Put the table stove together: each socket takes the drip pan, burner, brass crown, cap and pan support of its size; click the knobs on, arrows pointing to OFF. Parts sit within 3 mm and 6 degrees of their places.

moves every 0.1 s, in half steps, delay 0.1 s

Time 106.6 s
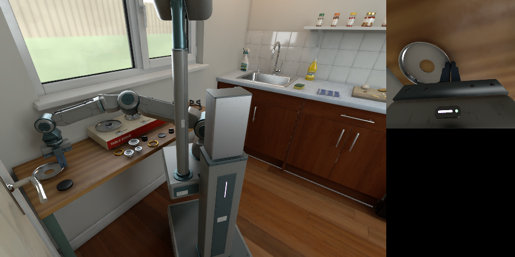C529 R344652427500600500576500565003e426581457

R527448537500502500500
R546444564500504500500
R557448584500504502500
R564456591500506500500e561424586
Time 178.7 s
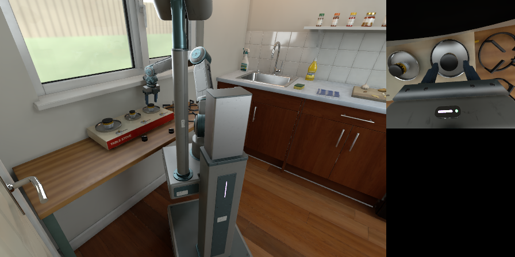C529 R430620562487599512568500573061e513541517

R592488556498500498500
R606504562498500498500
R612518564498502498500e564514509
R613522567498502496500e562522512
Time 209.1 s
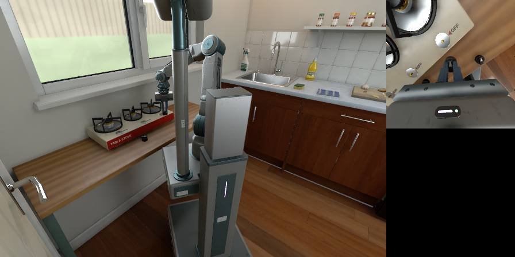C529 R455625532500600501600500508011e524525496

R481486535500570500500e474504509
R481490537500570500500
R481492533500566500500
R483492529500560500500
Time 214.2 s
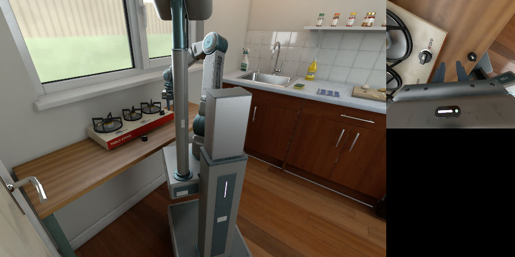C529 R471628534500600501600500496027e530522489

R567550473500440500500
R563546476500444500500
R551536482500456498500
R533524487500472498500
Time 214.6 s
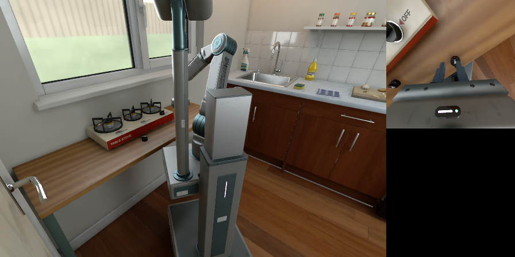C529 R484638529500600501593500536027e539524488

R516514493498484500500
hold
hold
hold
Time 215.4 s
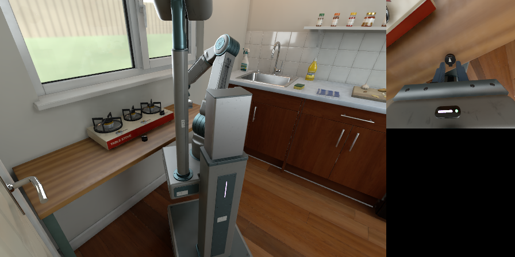C529 R487641527500600500590500544027e540525489

R500530494500496498500e499512526
R500532498e499514532
R500530500e495512526
R500524498e493508520
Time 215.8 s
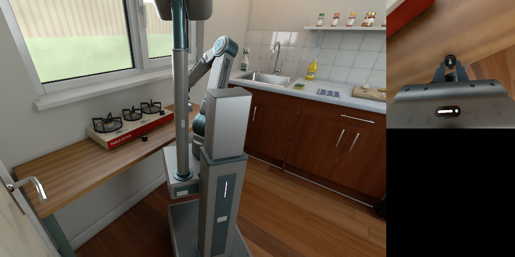C529 R487648526500600500589500546027e540527495

R500518500e496506512
Re498502506
hold
hold
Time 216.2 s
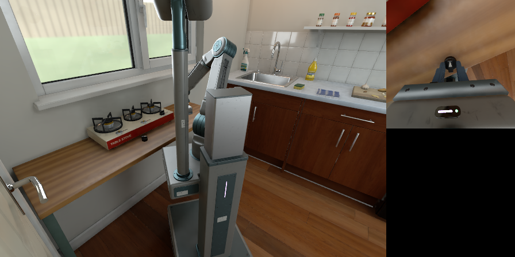C529 R487650526500600500589500546027e539528496

R500500500500500500473
hold
hold
hold
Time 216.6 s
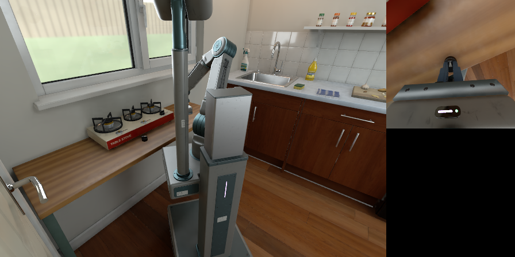C529 R487650526500600500589500546011e539528496

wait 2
R496482498500502500500
R486462495500508500500
R456448490500524500500
R423442485498540500500
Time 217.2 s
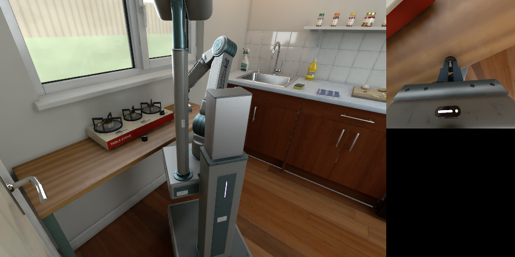C529 R484645525500600500591499541011e536524491

R401446478498550500500
R391452474498556502500e434488489
R387456476500560502500e436494499
R387458477500560500500e436498505
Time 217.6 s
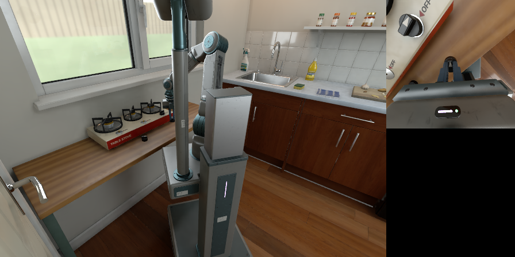C529 R463633521501600500600499503011e522521488

R387460476498560500500e435504511
R389464474498560500500e435510515
R393470476500558500500e437514518
R403478478500552500500e439516518
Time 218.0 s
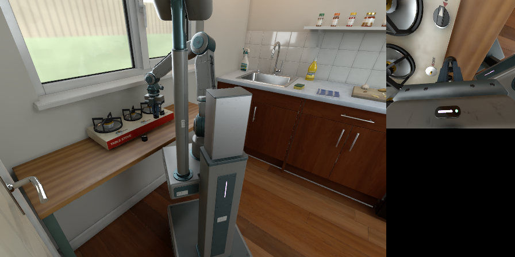C529 R438625516501600500591499459011e507523491

R429486483500538502500e453512512
R456492490500524502500
R482496497500512502500
hold
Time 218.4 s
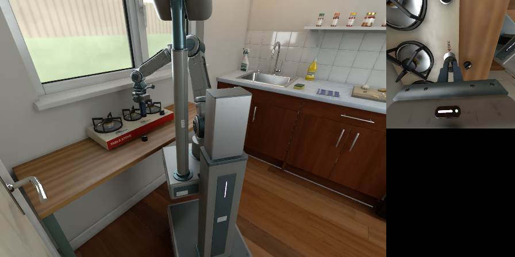C529 R424622513501600500578499438011e500525493

hold
hold
R500516498
R500532498502500498500
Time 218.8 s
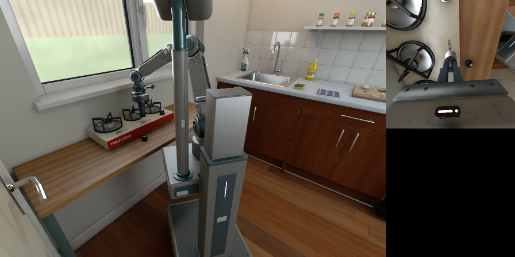C529 R424622513500600500578500437011e500525494

R500532498
R500522498
R500516500
R500512500
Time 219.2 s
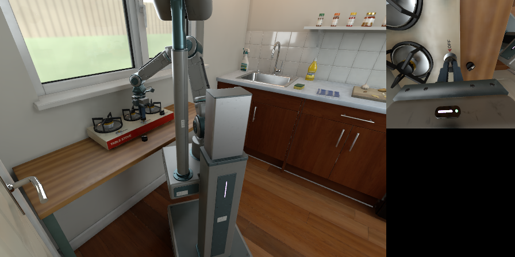C529 R424628512501600501578500437011e498527495

R500510500500502500500
R500512500
R500514500
R500512500
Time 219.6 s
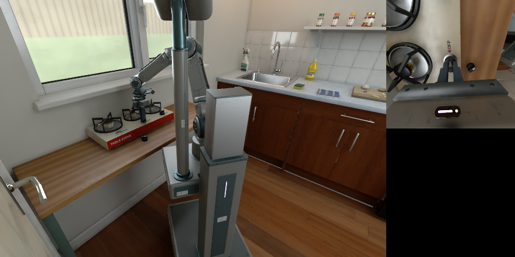C529 R424631513501600501577500437011e497528496

R500508498
hold
hold
R500514498
R500522498
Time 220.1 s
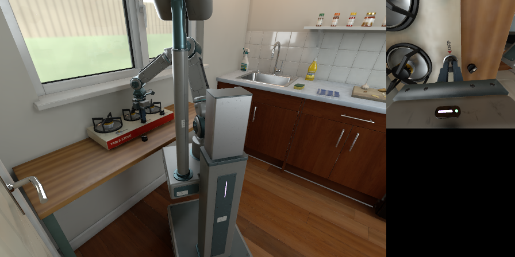C529 R424632513501600501577500436011e496528496

R500530498
R500536498
R500536498
R500534498
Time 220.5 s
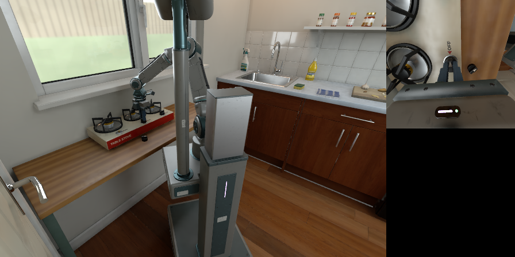C529 R424632513501600502577500436011e496528496

R500528498e499512516
R500518498
R500508498
R500498498
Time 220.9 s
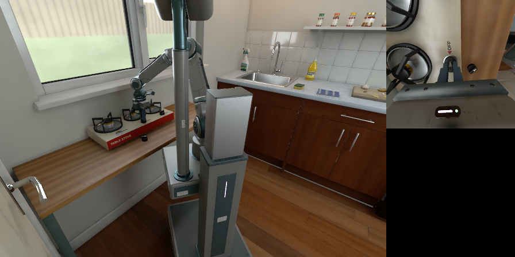C529 R424632513501600501577500436011e497528497

R500496498
hold
hold
R500496498498498500513
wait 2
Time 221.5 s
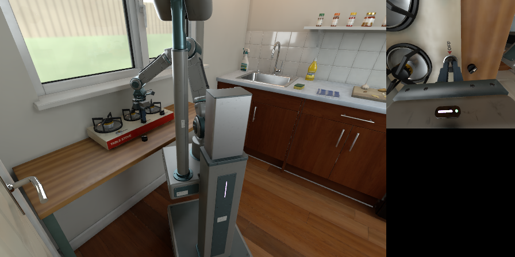C529 R424632513501600501577500437011e497528497

R500496498500500500500
hold
hold
hold
hold
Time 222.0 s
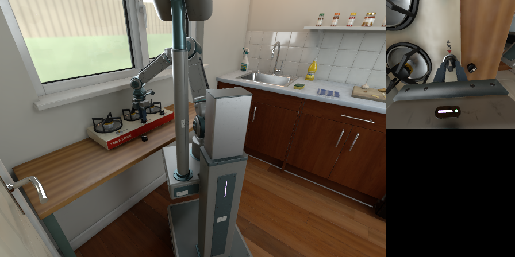C529 R424631512501600501577500437024e497528496

R500490498
R502468494500504500500
R505458480500518500500
R510464458500538500500
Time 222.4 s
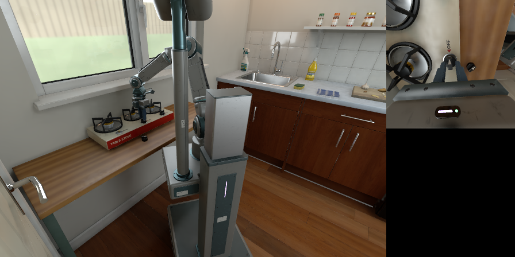C529 R425627511501600501576500434024e499525492

R513484436498554502503
R517506423498566502500e504476444
R517536423498568500500e494486462
R515568431498560500500
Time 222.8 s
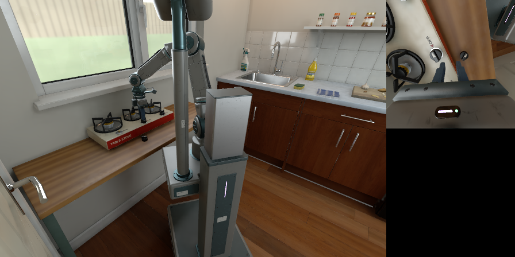C529 R428626497500600500542500409027e499520481

R512574448500546500500
R507558470500526500500e468506493
R503536486500512500500e476504493
Re490502498
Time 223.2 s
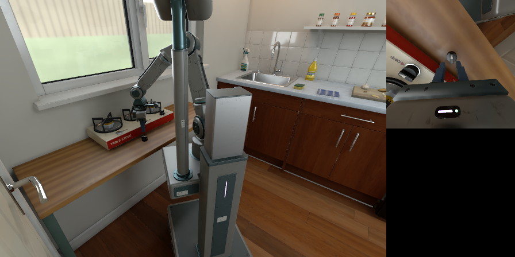C529 R430639488500600500514500401027e493521479

hold
hold
hold
R500516500500502500500e488502500
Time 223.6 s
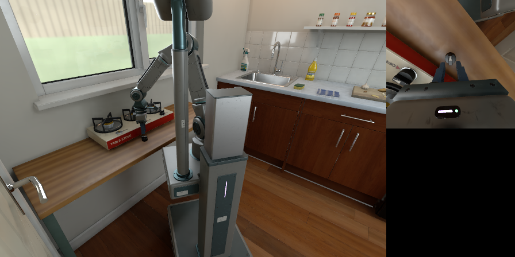C529 R430640488500600500513500401027e493521479

R500532500500506500500e476506501
R500540498500506500500e470510501
R500538498500504500500e472510499
R500528500e478508499
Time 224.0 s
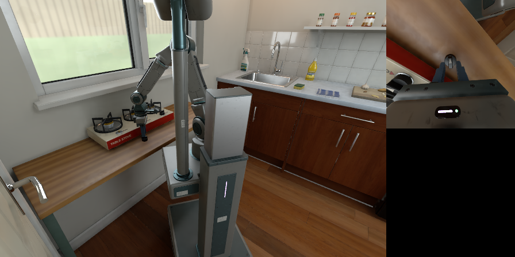C529 R430647488500600500509500400027e487523479

R500518500e484504499
R500508500e492500498
hold
R500502500500500500473
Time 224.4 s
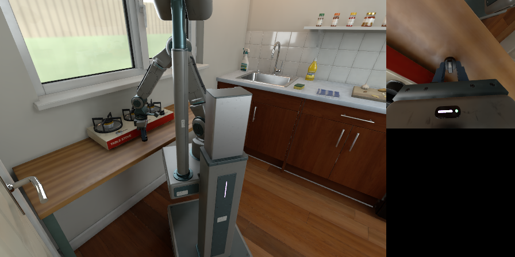C529 R430650488500600500509500400027e485524479

hold
hold
hold
hold
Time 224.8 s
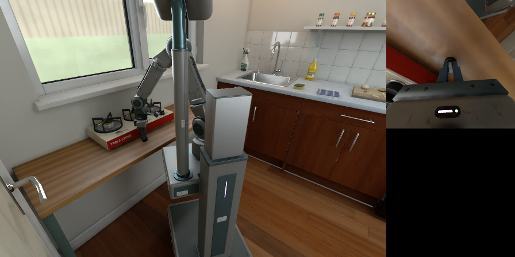C529 R430650488500600500509500400011e485524479

hold
R500486500
R496464498500496500500e517486475
R484432495500488500500e527480463
R470410493500480500500
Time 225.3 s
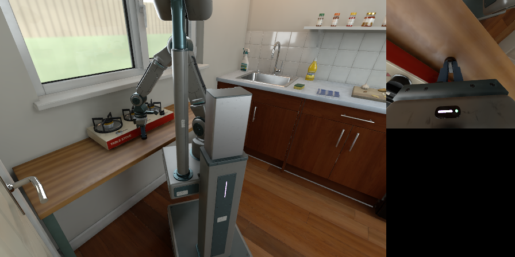C529 R428642487500600500513500401011e488521474

R452410490500466500500
R433424483500452500500
R417448479500442500500
R413468481500440500500
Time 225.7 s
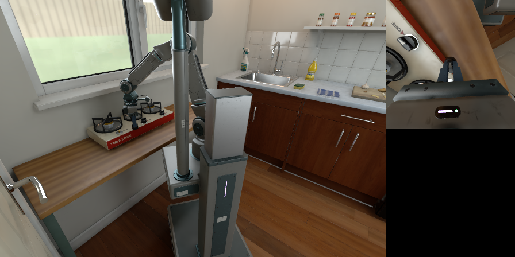C529 R414626484500600500545500411011e488521473

R419480481500442500500
R429486483500448500500
R448490488500464500500
R468494493500478500500
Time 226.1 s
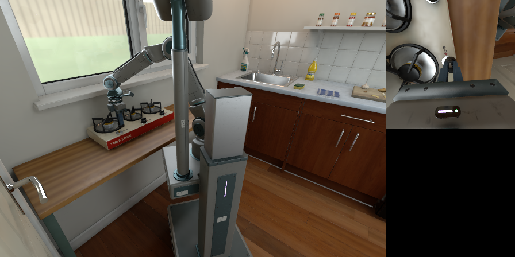C529 R399622480501600500575499434011e478527478

R486498495
R496500500500498502500
hold
hold
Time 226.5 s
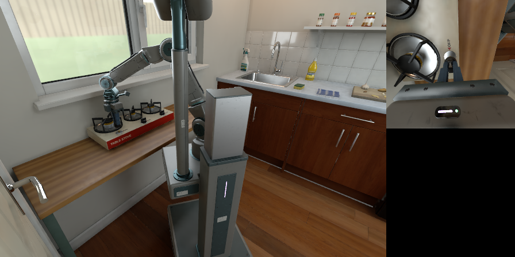C529 R397622480500600500578500437011e477527479

R500516500
R500532500502500498500
R500530502
R498520500
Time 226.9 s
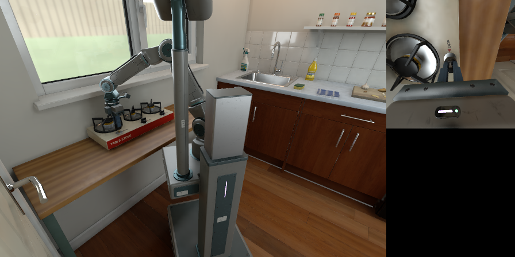C529 R397627480501600501578500437011e474529479

R500514500
R500512500e498504510
R500510500
R500512500
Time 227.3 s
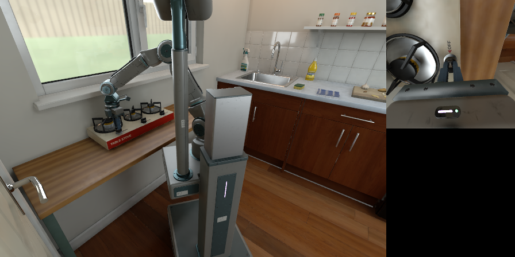C529 R397629480501600501578500437011e473530481

R500514500
R502512500
R502508500
hold
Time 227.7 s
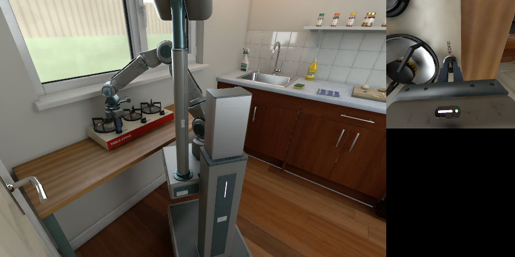C529 R397631480501600501578500437011e473530481

hold
R500512500
R500522500
R500530500
R500534498
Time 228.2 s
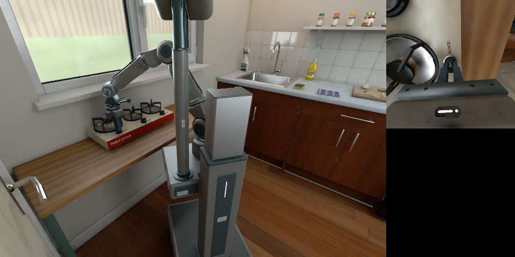C529 R397632480500600501578500437011e472530481

R500536498
R500534498
R500528498
R500518500
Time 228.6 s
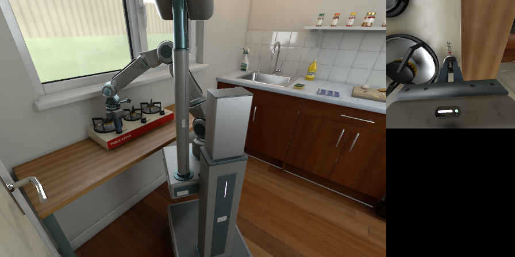C529 R397632480500600501578501437011e472530481

R500508500
R500498498
R500496498
hold
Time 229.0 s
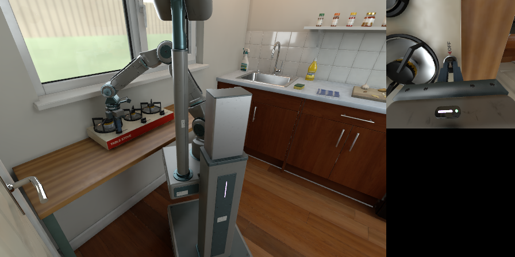C529 R397632480501600501578500437011e473530481

hold
R500496498500500500513
hold
hold
hold
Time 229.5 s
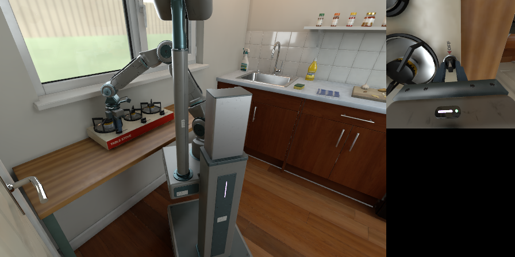C529 R397631480500600501578500437024e473530481

R502492500
R504478500
R516458497
R534436493
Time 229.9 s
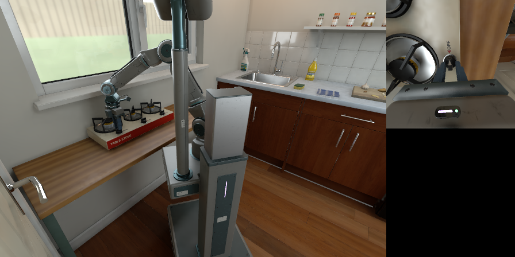C529 R398627480500600501578500437024e476528479

R555424488500500500540
R571424483498500500540
R577434481498498500532
R573442483
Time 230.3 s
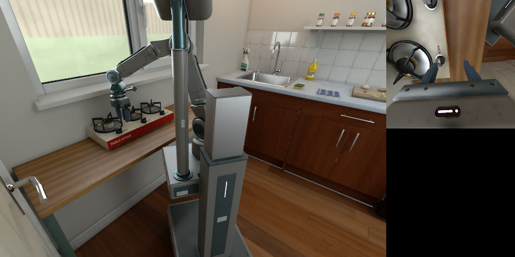C529 R412611476500600500578500437070e492518469

R557456486
R536472491
R520486497
hold
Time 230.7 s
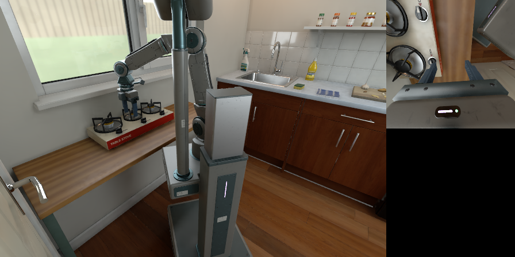C529 R421604474500600500578500437070e502515460

R502498500
hold
hold
hold
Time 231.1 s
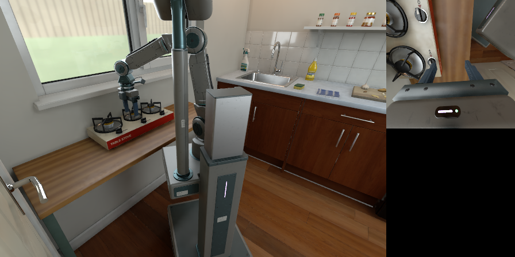C529 R421604474500600500578500437070e502515460

hold
hold
hold
hold
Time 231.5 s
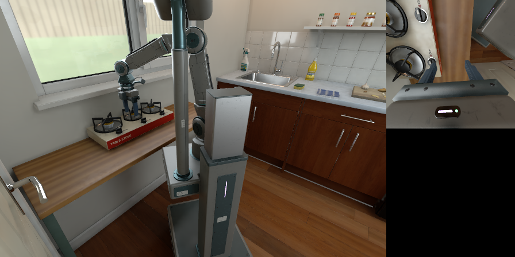C529 R421604474500600500578500438070e502515460

hold
hold
hold
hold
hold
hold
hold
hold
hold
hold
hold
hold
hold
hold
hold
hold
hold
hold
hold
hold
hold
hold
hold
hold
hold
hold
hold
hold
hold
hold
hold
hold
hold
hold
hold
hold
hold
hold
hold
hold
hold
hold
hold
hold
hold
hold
R500500500
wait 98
done
